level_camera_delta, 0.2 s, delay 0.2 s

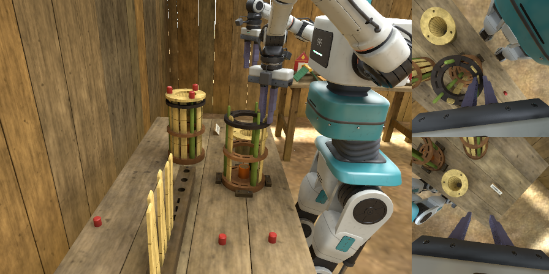R 209 260 1374, 0 100 0, -44 0 90, 54. L 203 339 903, 1 100 0, 82 -1 -58, 16. Base. Camera 608, 1 41 91, 100 -2 0

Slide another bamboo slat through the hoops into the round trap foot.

R500500500 L495461495500498500501 B500500500
